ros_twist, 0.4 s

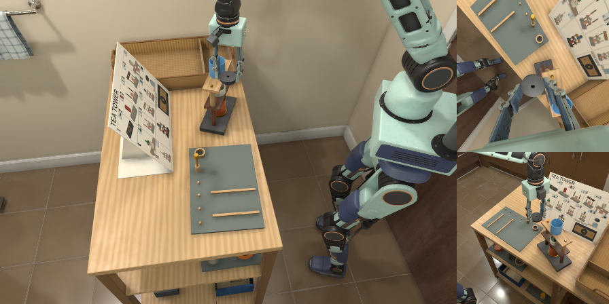R 575 47 290, 0 0 -100, 100 6 0, 54. Base. Camera 308 851 969, 19 -58 -79, -95 -31 0

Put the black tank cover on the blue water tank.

twist: {linear: {x: 0.114, y: -0.152, z: 0.080}, angular: {x: 0.00, y: 0.00, z: 0.00}}
gripper: {position: 0.049}
cmd_vel: {linear: {x: 0.000, y: 0.000}, angular: {z: 0.000}}
